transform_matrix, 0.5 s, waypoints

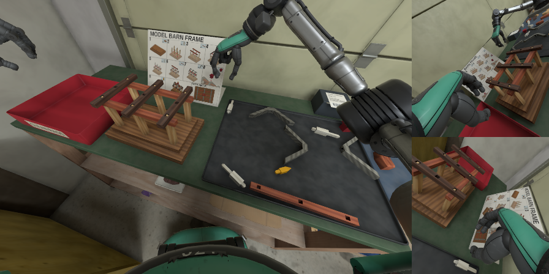R 608 -117 206, -1 1 -100, 42 91 1, 36, tips 15 21 124, 24 72 126, 6 72 125, -10 40 66, -21 39 60. L 537 420 301, 17 -31 -93, -46 81 -35, 36, tips 15 -21 124, 23 -73 126, 6 -73 126, -10 -41 66, -22 -39 59. Base. Camera 135 -7 449, 62 -6 -78, -9 -100 1
right matrix: -0.905 0.424 -0.009 0.608 0.424 0.906 0.012 -0.117 0.013 0.007 -1.000 0.206; gripper: 0.036; thumb: 0.015 0.021 0.124; index: 0.024 0.072 0.126; middle: 0.006 0.072 0.125; ring: -0.010 0.040 0.066; little: -0.021 0.039 0.060
left matrix: -0.870 -0.463 0.169 0.537 -0.493 0.812 -0.312 0.420 0.007 -0.355 -0.935 0.301; gripper: 0.036; thumb: 0.015 -0.021 0.124; index: 0.023 -0.073 0.126; middle: 0.006 -0.073 0.126; ring: -0.010 -0.041 0.066; little: -0.022 -0.039 0.059
base: 0.000 0.000 0.000

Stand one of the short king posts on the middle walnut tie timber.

right matrix: -0.910 0.414 -0.004 0.658 0.414 0.910 -0.002 -0.176 0.003 -0.003 -1.000 0.059; thumb: 0.015 0.022 0.124; index: 0.024 0.071 0.126; ring: -0.010 0.041 0.066
left matrix: -0.870 -0.463 0.169 0.537 -0.493 0.812 -0.312 0.420 0.008 -0.355 -0.935 0.301; gripper: 0.037; thumb: 0.014 -0.022 0.124; little: -0.021 -0.039 0.059
